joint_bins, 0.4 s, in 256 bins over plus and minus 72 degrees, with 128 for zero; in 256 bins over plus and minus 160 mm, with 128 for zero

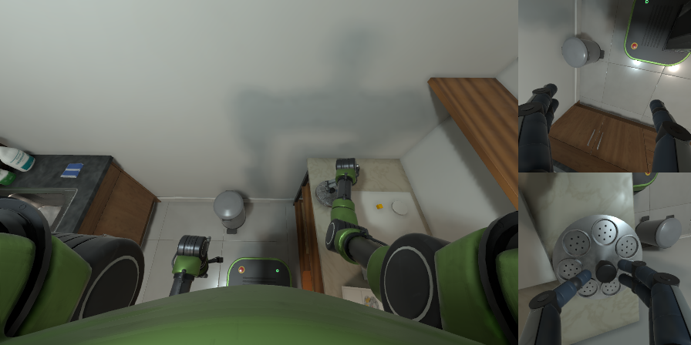R joints 18 16 66 -29 -76 -98, 527 -391 904, 2 19 -98, 7 98 19, 37, tips 0 -28 146, 12 26 146, -12 27 147. L joints -3 -44 125 0 -105 9, 173 231 953, 28 9 -96, -96 -6 -28, 126, tips 0 75 145, 12 -74 147, -12 -74 147. Torso joints 833. Base. Camera 98 1 1821, 50 1 -87, 3 -100 0

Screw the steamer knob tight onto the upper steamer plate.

128 128 128 128 128 128 71 128 130 128 128 126 128 128 125 128 128 128 128 128 128 128 255 128 128 128 128 128 128 128 128 128 128 128 128 128
